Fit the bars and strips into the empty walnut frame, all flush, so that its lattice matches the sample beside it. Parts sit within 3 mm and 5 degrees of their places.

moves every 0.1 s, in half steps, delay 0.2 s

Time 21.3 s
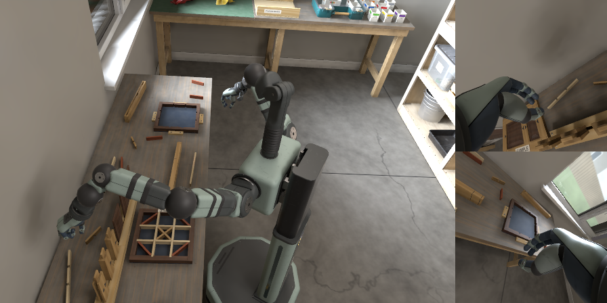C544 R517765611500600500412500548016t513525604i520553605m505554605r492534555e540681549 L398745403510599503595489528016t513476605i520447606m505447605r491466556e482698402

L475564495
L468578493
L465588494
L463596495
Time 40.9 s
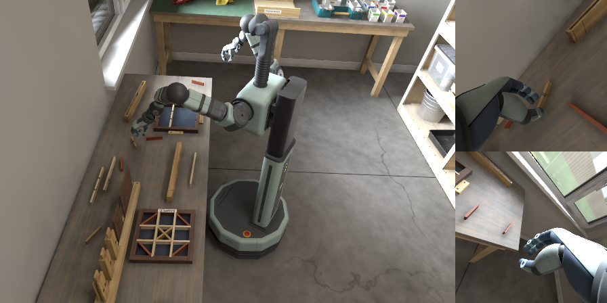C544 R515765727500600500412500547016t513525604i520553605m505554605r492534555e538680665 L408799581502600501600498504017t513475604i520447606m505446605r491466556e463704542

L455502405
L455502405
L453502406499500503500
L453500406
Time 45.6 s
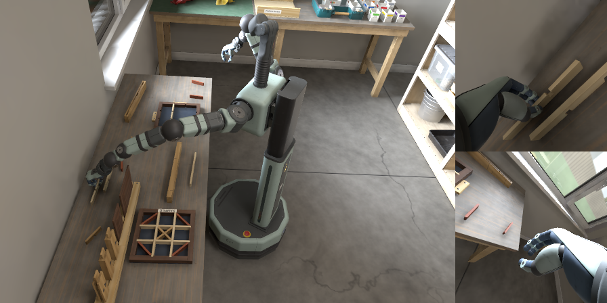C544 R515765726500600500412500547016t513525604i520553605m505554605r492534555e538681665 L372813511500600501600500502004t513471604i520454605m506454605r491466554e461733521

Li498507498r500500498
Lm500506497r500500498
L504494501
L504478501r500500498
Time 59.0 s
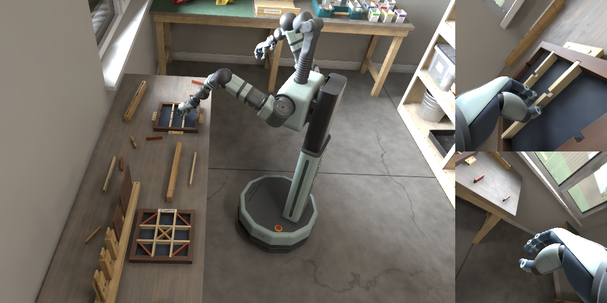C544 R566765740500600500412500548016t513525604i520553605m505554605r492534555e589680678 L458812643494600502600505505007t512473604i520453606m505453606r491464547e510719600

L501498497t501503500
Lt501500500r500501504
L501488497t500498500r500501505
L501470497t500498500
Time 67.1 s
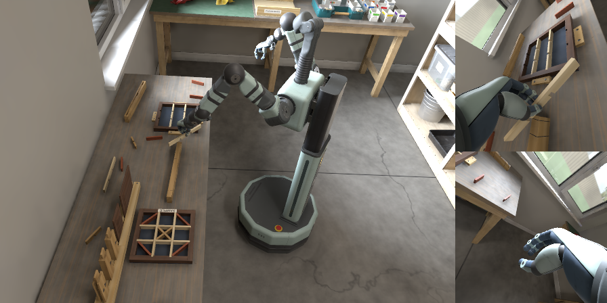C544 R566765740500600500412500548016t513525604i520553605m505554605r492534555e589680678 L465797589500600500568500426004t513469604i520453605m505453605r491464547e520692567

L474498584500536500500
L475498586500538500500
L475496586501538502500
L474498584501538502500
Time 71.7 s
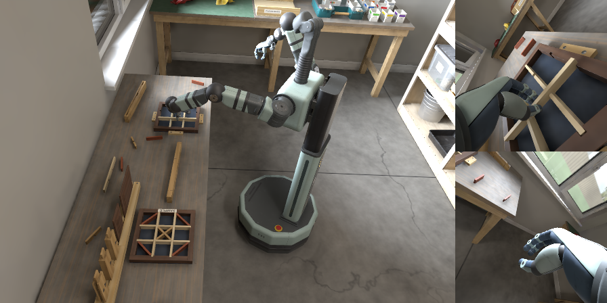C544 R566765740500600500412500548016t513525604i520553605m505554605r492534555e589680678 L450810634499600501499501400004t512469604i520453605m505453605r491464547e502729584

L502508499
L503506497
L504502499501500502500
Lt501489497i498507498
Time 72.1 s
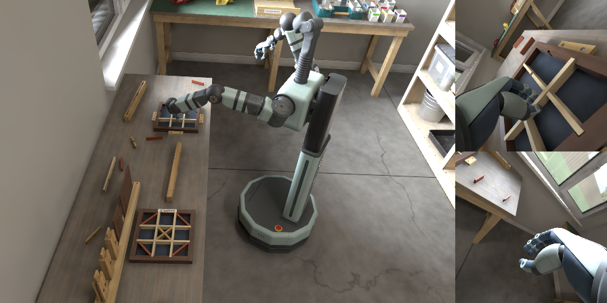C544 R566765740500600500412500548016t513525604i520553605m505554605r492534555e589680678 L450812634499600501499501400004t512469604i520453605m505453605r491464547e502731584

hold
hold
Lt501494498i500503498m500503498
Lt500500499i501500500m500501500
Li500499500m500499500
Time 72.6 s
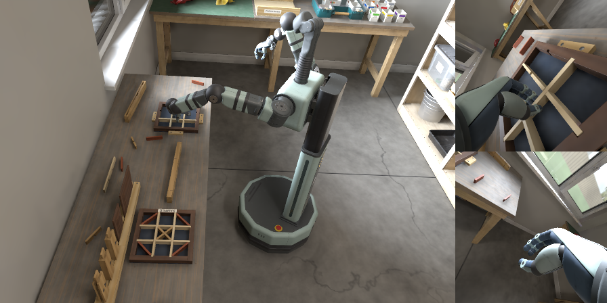C544 R566765740500600500412500548016t513525604i520553605m505554605r492534555e589680678 L450812634498600501499501400004t512469605i519453605m505453605r491464547e502731585

Lt500501500i500499500
Li500499500m500499500
Lt500501500i500499500m500499500
Lt500505500i500495500m500495500
Lt500504500r500501504
Li500497500r500502505
Lr500502506
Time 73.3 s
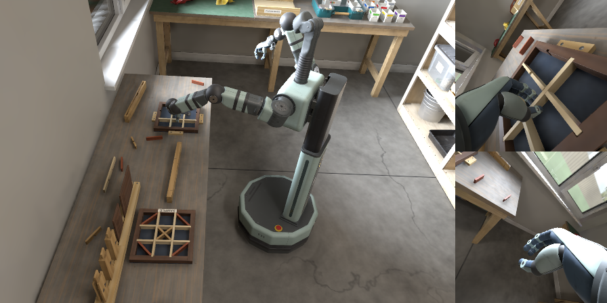C544 R566765740500600500412500548016t513525604i520553605m505554605r492534555e589680678 L450813634498600501499501400010t512472605i520450605m505450605r491464547e502731585

L502488499r500501505
L502470499500498500500
L504450492500490500500r500500502
L506434479500478500500
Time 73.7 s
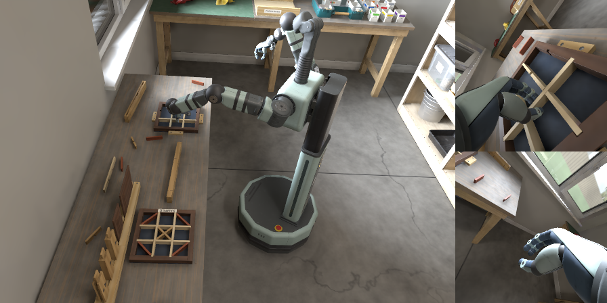C544 R566765740500600500412500548016t513525604i520553605m505554605r492534555e589680678 L450811634498600501500501400016t512475605i520447605m505447605r492466554e503728584

L509436457500470500500r500500501
L513458429500466500500
L515480407499464498500
L514492399499462498500
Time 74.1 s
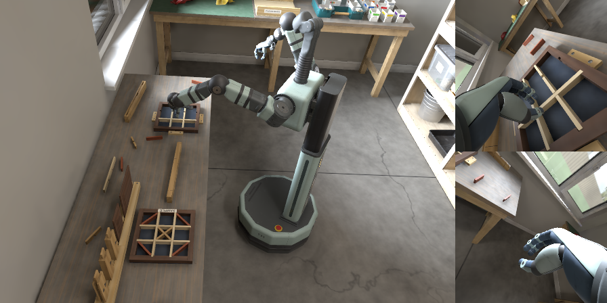C544 R566765740500600500412500548016t513525604i520553605m505554605r492534555e589680678 L451800629498600501514501401016t512475605i520447605m505446605r492466555e506715583

L514496399500462500500
L515496401500464500500
L515496403499464498500
L515496403499462498500
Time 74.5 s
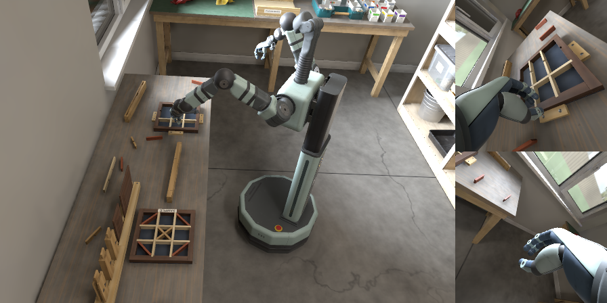C544 R566765740500600500412500548016t513525604i520553605m505554605r492534555e589680678 L454797608498600501541501409016t512475605i520447605m505446605r492466556e512703574

L515496401500462500500
L515496401500464500500
L515496403499464498500
L515496403499464498500
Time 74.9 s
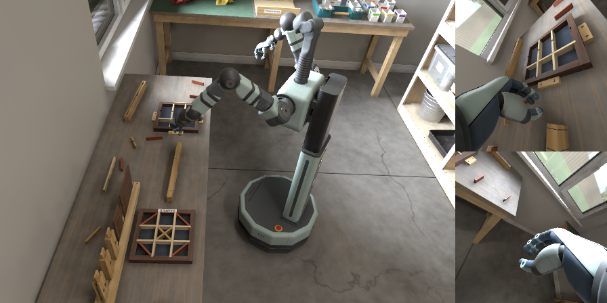C544 R566765740500600500412500548016t513525604i520553605m505554605r492534555e589680678 L456797586499600501565501424016t512475605i520447605m505446605r492466556e516697565

L515496403500462500500
L517498402500462500500
L515496403500464500500
L515496401500464500500
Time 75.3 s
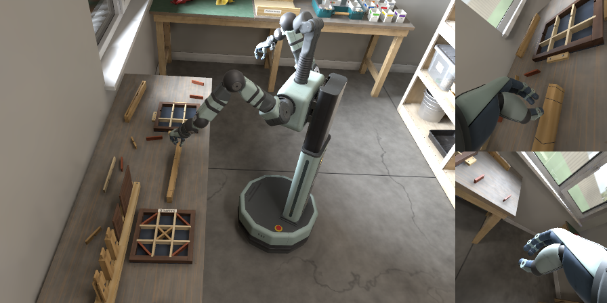C544 R566765740500600500412500548016t513525604i520553605m505554605r492534555e589680678 L459796565499600500584501446016t512475605i520447605m505446605r492466556e521694556

L515496401499462498500
L515496403499464498500
L515496407500466500500
L515496415498468501500
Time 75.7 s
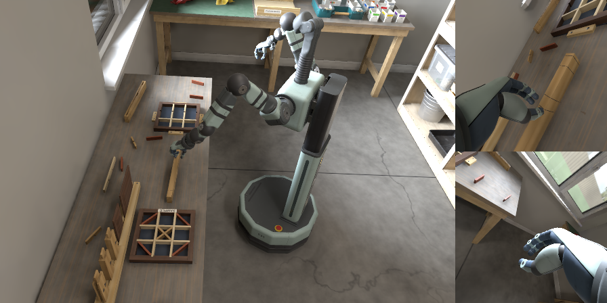C544 R566765739500600500412500548016t513525604i520553605m505554605r492534555e589680678 L463796540500600501597500474016t512475605i520447605m505446605r492466556e525693546

L512496427498472501500e496506499
L510496444500478500500e490508507
L506498467500486500500
L504498486
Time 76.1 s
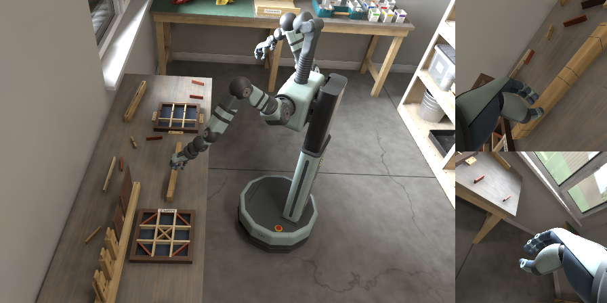C544 R566765739500600500412500548016t513525604i520553605m505554605r492534555e589680678 L465795524500600500600500495016t512475605i520447605m505446605r492466556e526693544

L503496497
hold
hold
hold
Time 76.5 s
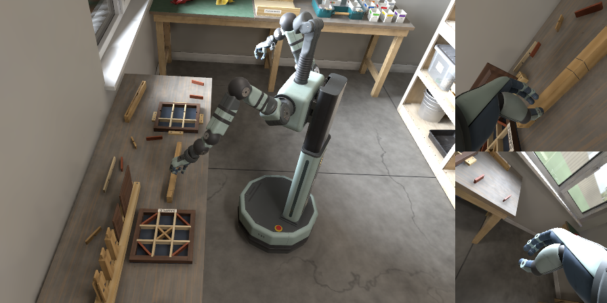C544 R566765739500600500412500548016t513525604i520553605m505554605r492534555e589681678 L465795520500600500600500501016t512475605i520447605m505446605r492466556e525694544

hold
L501498504
hold
hold
hold
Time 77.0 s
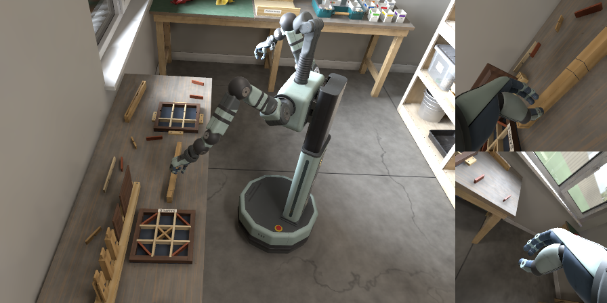C544 R566765739500600500412500548016t513525604i520553605m505554605r492534555e589681678 L465795520500600500600500501016t512475605i520447605m505446605r492466556e525694544

B503500500
B510501500
B521502500
B532502500
L495502504499500498500 B541503500
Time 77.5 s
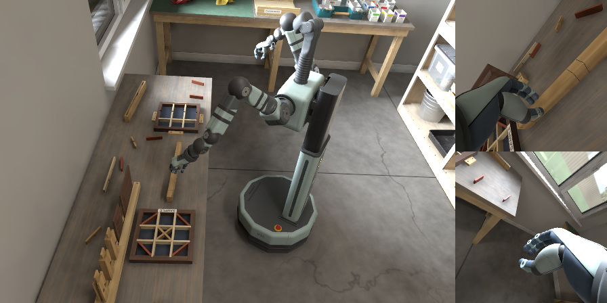C544 R565765740500600500412500548016t513525604i520553605m505554605r492534555e587681678 L464795521499600500600501501016t512475605i520447605m505446605r492466556e524694545

B547504501
B552504501
B554503500
B553504500
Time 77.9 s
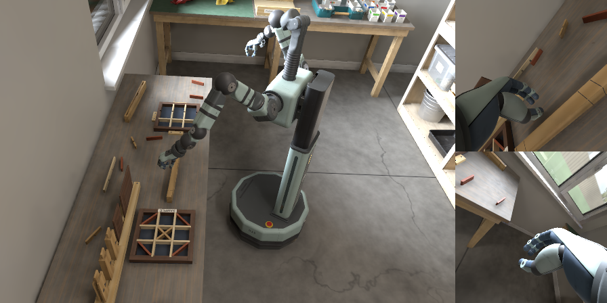C544 R549765747500600500412500548016t513525604i520553605m505554605r492534555e572681685 L449795528500600500600500501016t512475605i520447605m505446605r492466556e508694552

B550504500
B545503500
B539503500
B530502501
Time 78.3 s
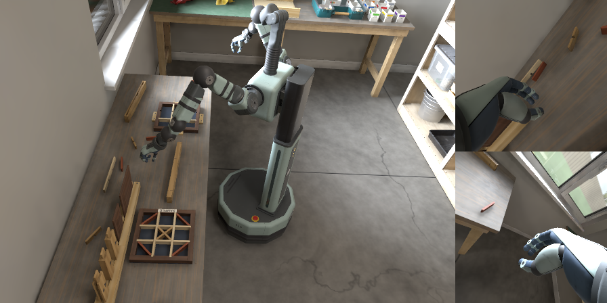C544 R527766757501600500412501548016t513525604i520553605m505554605r492534555e551681695 L427795537500600500600500501016t512475605i520447605m505446605r492466556e488694562

B520501501
L508496498 B509501500
hold
hold
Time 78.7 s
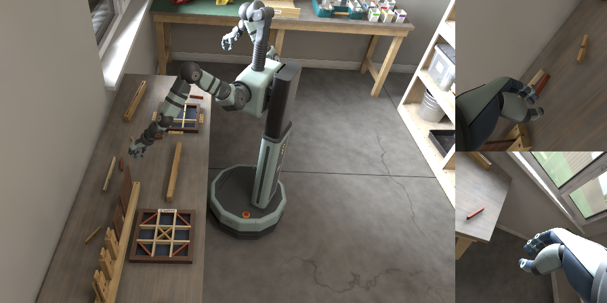C544 R514765763501600500412500547016t513525604i520553605m505554605r492534555e538680700 L415795543501600500600499501016t512475605i520447605m505446605r492466556e475694567

hold
hold
hold
hold
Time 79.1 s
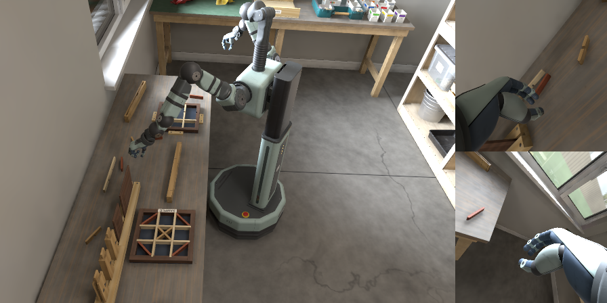C544 R515765762500600500412500548016t513525604i520553605m505554605r492534555e538680700 L415795542500600500600500501016t512475605i520447605m505446605r492466556e475694567

hold
hold
hold
L483502493
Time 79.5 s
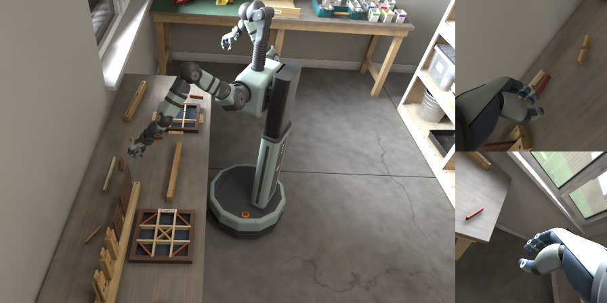C544 R514765763500600500412500548016t513525604i520553605m505554605r492534555e538681701 L415795543500600500600500501016t512475605i520447605m505446605r492466556e475694567

L459506484
L438510471
L423514464
L416514460
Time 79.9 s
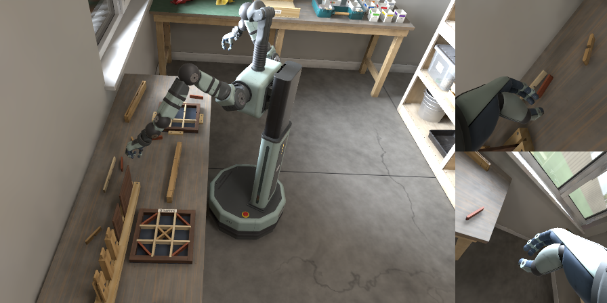C544 R515765763500600500412500548016t513525604i520553605m505554605r492534555e538681701 L410796541500600500600500501016t512475605i520447605m505446605r492466556e473697566

L414512462
L424510465
L436508472
L453504479
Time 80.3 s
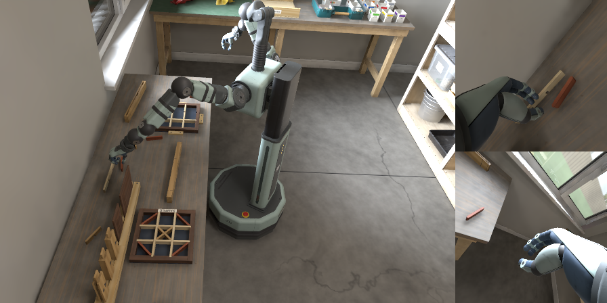C544 R514765762500600500412500548016t513525604i520553605m505554605r492534555e538681701 L392799533501600500600499501016t512475605i520447605m505446605r492466556e466711560

L470502484
L485498492
hold
hold
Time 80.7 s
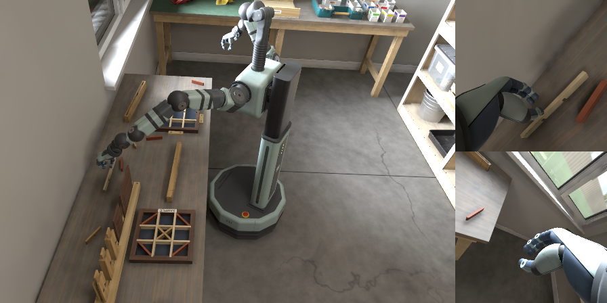C544 R514765762500600500412500548016t513525604i520553605m505554605r492534555e538681701 L381801528501600500600499501016t512475605i520447605m505446605r492466556e462724556

hold
hold
L508516506
L511534509
L511540507
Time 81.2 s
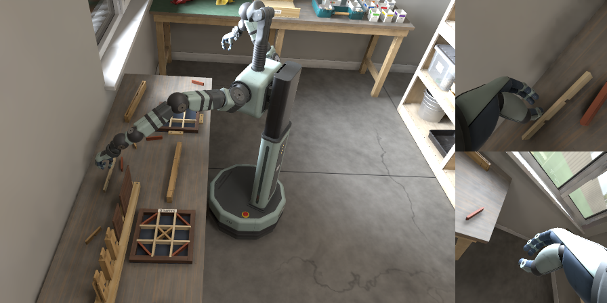C544 R515765763500600500412500548016t513525604i520553605m505554605r492534555e538681701 L380801527500600500600500501016t512475605i520447605m505446605r492466556e462725556

L508540506501498502500
L505532503
L504520501
L503508501
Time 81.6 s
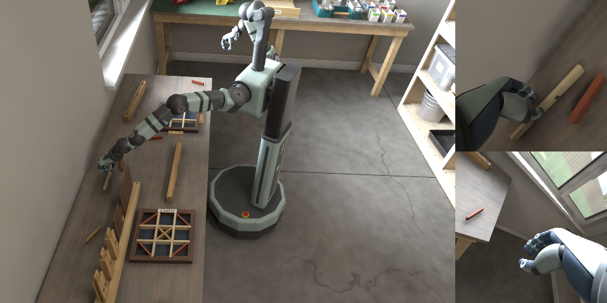C544 R515765762500600500412500548016t513525604i520553605m505554605r492534555e538681701 L382810529500600500600500502016t512475605i520447605m505446605r492466556e461728556

L503500501
hold
Lt500498500i500501500m500502500
Lt500495500i500505500m500505500
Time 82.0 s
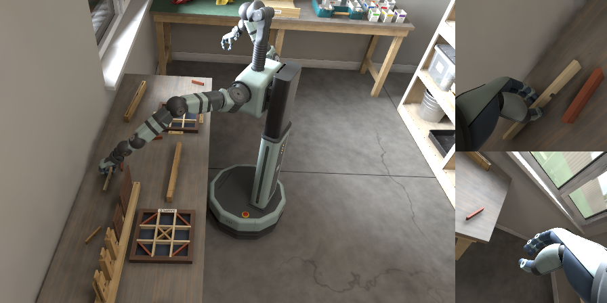C544 R515765762500600500412500548016t513525604i520553605m505554605r492534555e538681701 L382813529500600500600500502016t512475605i520447605m505446605r492466556e461730556

Lt500495500
Lt500495500i500505500m500505500
Lt500495500i500505500m500505500
Lt500499500i500505500m500501500
